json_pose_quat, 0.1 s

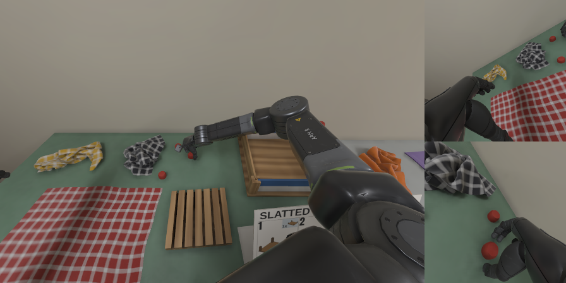R 577 -156 24, 0 0 -100, 98 18 0, 52, tips 15 13 125, 24 80 125, 6 80 125, -10 40 66, -21 39 60. L 401 339 313, 0 0 -100, -98 17 0, 96, tips 15 12 123, 21 -106 124, 4 -106 125, -13 -107 122, -28 -104 102. Base. Head -25 45. Camera 66 -33 626, 64 -30 -71, -42 -91 0
{"right": {"position": [0.577, -0.156, 0.024], "rotation": [0.001, -0.641, -0.767, 0.000], "gripper": 0.052, "thumb": [0.015, 0.013, 0.125], "index": [0.024, 0.080, 0.125], "middle": [0.006, 0.080, 0.125], "ring": [-0.010, 0.040, 0.066], "little": [-0.021, 0.039, 0.060]}, "left": {"position": [0.401, 0.339, 0.313], "rotation": [0.002, -0.642, 0.766, -0.001], "gripper": 0.096, "thumb": [0.015, 0.012, 0.123], "index": [0.021, -0.106, 0.124], "middle": [0.004, -0.106, 0.125], "ring": [-0.013, -0.107, 0.122], "little": [-0.028, -0.104, 0.102]}, "base": [0.000, 0.000, 0.000], "head": [-0.438, 0.784]}

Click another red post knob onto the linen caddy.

{"right": {"position": [0.576, -0.156, 0.021], "gripper": 0.051, "thumb": [0.015, 0.014, 0.125], "middle": [0.007, 0.079, 0.125], "little": [-0.021, 0.039, 0.059]}}
